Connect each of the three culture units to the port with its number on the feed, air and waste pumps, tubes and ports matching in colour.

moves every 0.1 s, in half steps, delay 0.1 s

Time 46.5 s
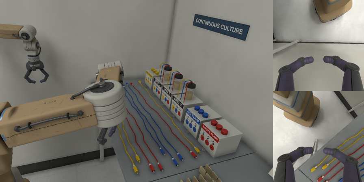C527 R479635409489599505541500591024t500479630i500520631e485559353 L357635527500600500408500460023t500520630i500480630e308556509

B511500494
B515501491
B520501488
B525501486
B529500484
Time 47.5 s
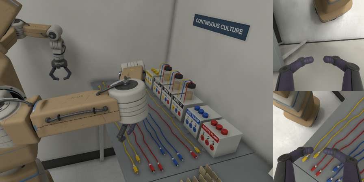C527 R500635415489599506550500586024t500479630i500520631e499559358 L390636544500600500405500469023t500520630i500480630e338556530

B547501474
R499498498 B548501473
B549500472
B549501472
B551501472
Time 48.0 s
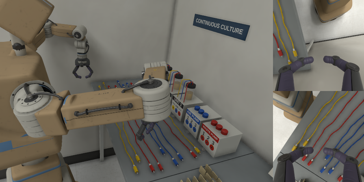C527 R520635418490599507558500581024t500479630i500520631e513559362 L423636557500600500402500479023t500520630i500480630e368556547

B550501472
B549500472
B547501473
B546501474
B543501476
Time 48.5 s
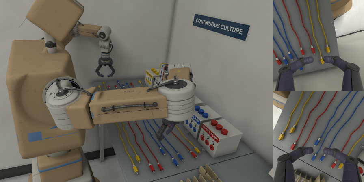C527 R541635419491599508566500575024t500479630i500520631e529559364 L458635567500600500401500488023t500520630i500480630e403556563

B540500478
B537500480
B534501481
B530501483
B526501485
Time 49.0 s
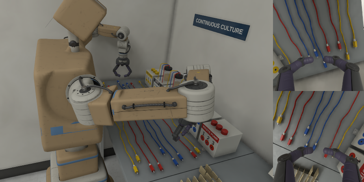C527 R557635418491599509571500570024t500479630i500520631e541559364 L486635572500600500400500496023t500520630i500480630e431556573

B521500488
B517500490
B512500493
B507501496
hold
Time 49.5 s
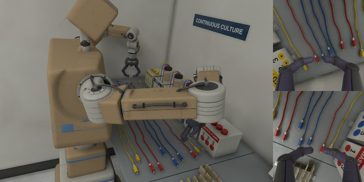C527 R565635418492599509574500567024t500479630i500520631e548559364 L499635574500600500400500499023t500520630i500480630e447556577

hold
hold
hold
hold
hold
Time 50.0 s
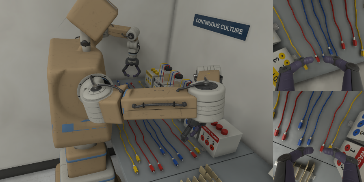C527 R565635418492599509574500567024t500479630i500520631e548559364 L500635574500600500400500499023t500520630i500480630e448556577

hold
R501500497500506500500 L498500501500494500500
R503504497503514501500e499498498 L500504504500486500500
R506510495503524501500 L500508511500474500500e509494496
R509512496503532501500e498496495 L502512514500466500500e508486494
R511516495503536503500e497496493 L504512518500462500500e511492495
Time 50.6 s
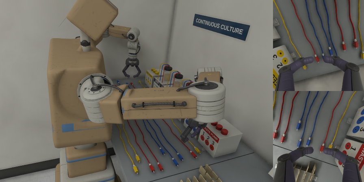C527 R566636418492599511580500560024t500479630i500520631e548559363 L500637575500600500400500490023t500520630i500480630e448556577

R513514494505538502500e498496490 L504514518500460500500e512502497
R513516494504538500500e498500490 L502514519502460499500
R513516494504540500500 L502516519502460499500
R511516495504540500500 L502516519500460500500
R513514494504540500500 L502514519500460500500
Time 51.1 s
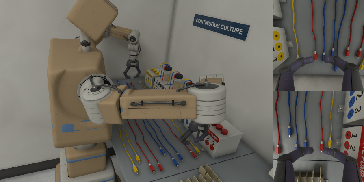C527 R570641417495599516595500531024t500479630i500520631e547558360 L501641581500600500410500457023t500520630i500480630e450556577

R510516493504538500500 L501514517500460500500
R511514495504534500500 L503514516502462499500
R509512496504528500500 L504510514502470499500
R507508497502522499500 L502506510502478499500
R503504497502512499500 L500502504499488498500
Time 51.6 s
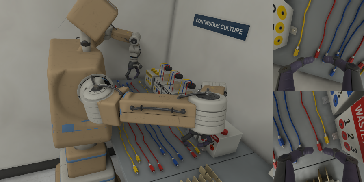C527 R573645416500598520600500500024t500479630i500520631e547563357 L502646585500600500429500430023t500520630i500480630e452560577

hold
L497498497500500500500
hold
R497500499 L497500497
R497514499 L497512499
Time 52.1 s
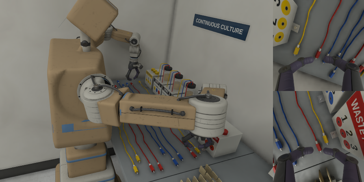C527 R574646416501598521600500495024t500479630i500520631e547564356 L502646586500600500433500426023t500520630i500480630e452560577

R497528499 L496528500500502500500
R497538499 L497538499
R497540499 L497540499e511516500
R497536499 L497534499e514510496
R497528499 L497526497502500499500e510510498
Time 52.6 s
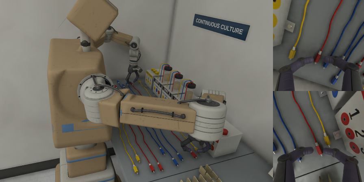C527 R574654416501598521600500495024t500479630i500520631e548568357 L502654586500600500432499427023t500520630i500480630e453564577

R499516498 L498514496
R499504498 L497504499
hold
hold
Rt500505501i500496501 Lt500495501i500504501
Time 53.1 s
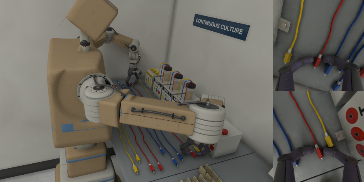C527 R574657416501598521600500495023t500480630i500519630e548570357 L502657586500600500432500427023t500520630i500480630e454565577

hold
Ri500496500 Li500504500
Rt500502500i500496500 Lt500497500i500505500
Rt500497500i500500501 Li500505500
Rt500506496i500487493 Lt500502500i500500501
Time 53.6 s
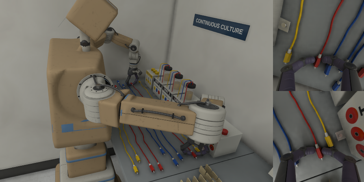C527 R574657416501598521600500495014t500485630i500515630e548570357 L502657586500600500432500427015t500516630i500485630e454565577

Rt500516489i500475482 Lt500492495i500514492
Rt500522484i500469473 Lt500482489i500526481
Rt500519487i500473480 Lt500476483i500533471
Rt500521486i500471478 Li500531474
Rt500521486i500470477
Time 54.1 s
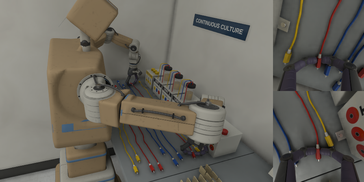C527 R574658416501598521600500495008t500487627i500511627e548570357 L502658586500600500432500427007t500513628i500489628e453565577

Rt500521485i500470476 Lt500478485
Li500532474
Li500532473
hold
hold
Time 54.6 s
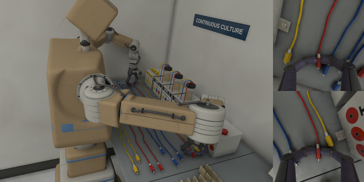C527 R574657416501598521600500495007t500487628i500511628e548570357 L502657586500600500432500427006t500512628i500489629e453565577

R497484499 L499482498
R498466501 L501462493500502500500
R499448503500492500500t500520485i500471476 L505438482502506499500t500478483i500533471
R496444502497482499500t500517488i500474481e500462511 L511424466504514498500
R498460501497472499500t500514490i500478485e502468519 L521424449503524497500
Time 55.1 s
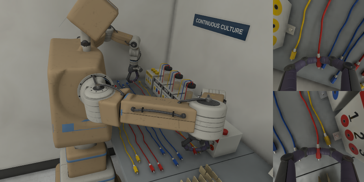C527 R574650417500598521600500499007t500488629i500511629e548567357 L503649584501600501430501429006t500511629i500489630e452562577

R500480496496466500500t500510493i500483490 L529436434505534496500
R500490496496464500500t500509494i500485491 L533458428504538494500
R498492495496464500500 L535478427504538494500
R498490495496462500500 L533488428503538492500
R498492495497462499500 L533494428503538492500e533486481
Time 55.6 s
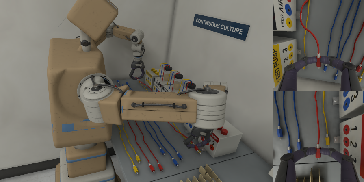C527 R574646416495599516596500528007t500487628i500511629e548562361 L511638568506600504412507453006t500511629i500489630e455555574

R500492496497464499500 L534498425501540493500
R501492497497464497500 L534498425501540493500
R501490497497462497500 L533498428500538491500
R501492497497462497500 L531498429500538491500
R503492497497464497500e501484530 L532498431500538491500
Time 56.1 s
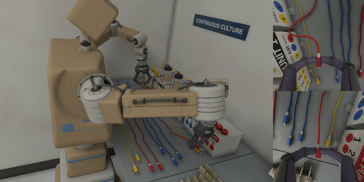C527 R574644415492599511581500558007t500487628i500511629e548559365 L521638550514599503402515486006t500511629i500489630e463552570

R504492498497464497500 L535498427500540489500
R504490498497464497500 L534498430498538490500
R504490498497462497500 L533496428498538490500e536498473
R505492498497462497500 L533496428499538492500e537496470
R505492498498464496500 L534498430497538493500e535500471
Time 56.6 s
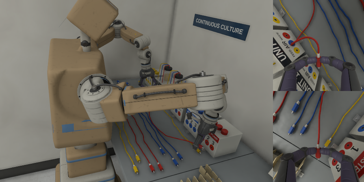C527 R576643415492599506558500582007t500487628i500511629e548555371 L530638532522597496404522519006t500511629i500489630e472552564

R506492499498464496500 L534498430496540491500
R506492499498464496500 L534498430496540491500
R509490500498462496500 L535498432496538491500
R511490500498462496500 L534498430494538492500
R509490500498464496500 L534498430494538492500
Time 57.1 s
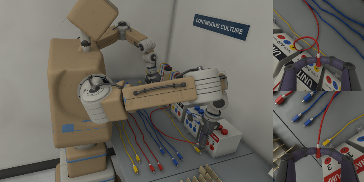C527 R578641415493600502528500596007t500487628i500511629e548553375 L540638513525596485418529549006t500511629i500489630e481553557

R509492500500464496500 L532498431495538494500
R506492499500464496500 L533496432495538494500e535508456
R504492498500464496500 L533498432492538493500e532506455
R504490498499462494500 L535498432492538493500
R504490498500462496500 L534498430491540495500
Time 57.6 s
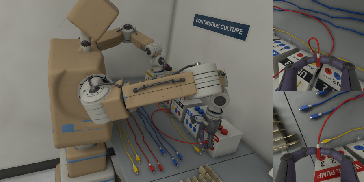C527 R581640415497600500496500600007t500487628i500511629e547550377 L549638496523593472441536572005t500511629i500489630e489555547

R501492497500464496500 L535498432491538495500
R501492497500466496500 L533500437491536495500
R501492497501472497500 L524500447494528496500
R500494500501482497500 L516500462497520497500
R498496501499490498500 L508500479497512497500
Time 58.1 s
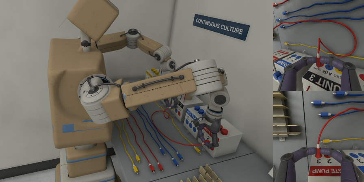C527 R582639414500600500468500595007t500487628i500511629e546548377 L558638480516590460466543584005t500511629i500489630e497558533

hold
hold
hold
R497496499 L496496502
hold
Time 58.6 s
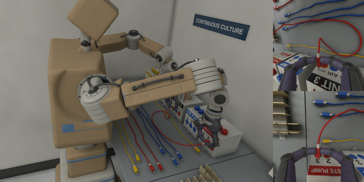C527 R582639414500600500465501594007t500487628i500511629e546548377 L559639478515590459469544584005t500511629i500489630e498559530

L495496504
R496496502
L495498504
hold
hold
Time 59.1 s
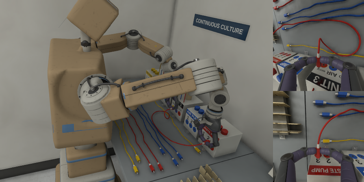C527 R582638414500600500465501594007t500487628i500511629e546548377 L558638478515590459469544584005t500511629i500489630e498559531

hold
R498508501 L498508501
R499522503 L501522502
R502536505e513542509 L503538503
R505542506e515550509 L504544505
R510536507 L510536507
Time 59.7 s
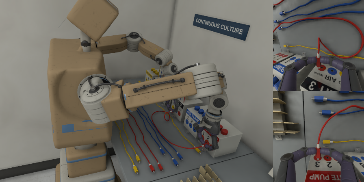C527 R583644415500600500465500594007t500487628i500511629e547551378 L559644479515590459469544584005t500511629i500489630e499562530

R514520507502500499500 L515520509
R515508509 L515506509
R514500507 L514500507502498499500
R512496508 L511498506501498497500
R511496506i500483489 L510498508
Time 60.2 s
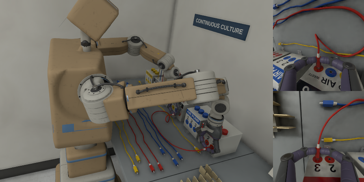C527 R587649416500600500466500594007t500487628i500511629e549557382 L563648480515590459469543585006t500511629i500489630e500566526

R512496508t500512493i500480486 L513498509502496495500
R515496509t500515491i500477482 L513498509503496492500
R514496507t500517489i500474479 L513498509503496492500
R514496507t500519486i500472475 L516498510501496493500
R515496509t500521483i500469472 L518496511
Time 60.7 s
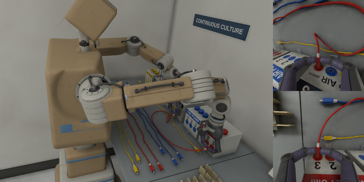C527 R588648417500600500466500594007t500487629i500511629e549559385 L564649480519590461470544585006t500511629i500489630e500567526

R518496510e498514521 L519496513
R518496510 L519496513
R515498509 L522496514
R512496508
hold
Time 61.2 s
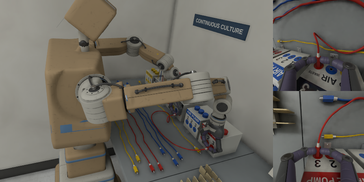C527 R589648417500600500466500594006t500488629i500511629e549560387 L565649481520590461470544585006t500511629i500489630e500567526

hold
R502498504 L502498505
R494496501 L491498504
R491496500 L490498502
L490496502
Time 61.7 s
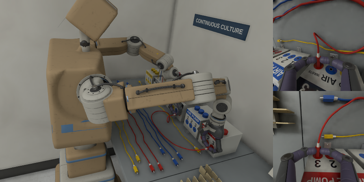C527 R589648417500600500466500594006t500488629i500511629e549560385 L565649481521590461469544584006t500511629i500488630e500567528

hold
hold
Rt500511492i500482488 Lt500488492i500521487
Rt500500499i500499500 Lt500500499i500501500
Rt500498500i500502500 Lt500502500i500499500
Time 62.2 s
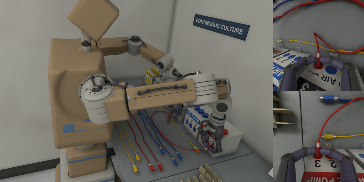C527 R589648417500600501465500594007t500487629i500510629e549559383 L565648481521590461469544584006t500511629i500489631e500566529

Rt500496500i500504500 Lt500504500i500496500
Rt500492501i500509501 L494500501t500509501i500492500
Rt500492501i500508501 Li500491500
Rt500496501 Li500494500
R496498500 Li500498499
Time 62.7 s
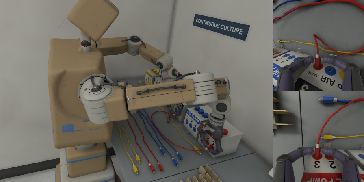C527 R589648417500600500465500594023t500478630i500518630e549559383 L564649481521590461469544584023t500520630i500480631e500566529

Rt500501500 Li500501500
Rt500501500 Li500501500
R496494500 L493488503
R496490500 L487474510
R496484500 L480460524502500499500
R494480501 L472450541504500500500e482458537
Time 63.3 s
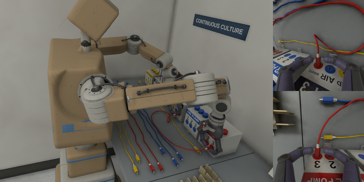C527 R589648417500600500465500594024t500479630i500520630e549559383 L564647481521590461469544584025t500521630i500480631e499565531

R493474499 L465452564506500499500e473450543
R493470499 L463468583511500500500e468460552
R491468500499500498500 L459482595514498498500
R488466503502500495500 L460490601514500498500
R486474504503502492500 L461498599514500498500
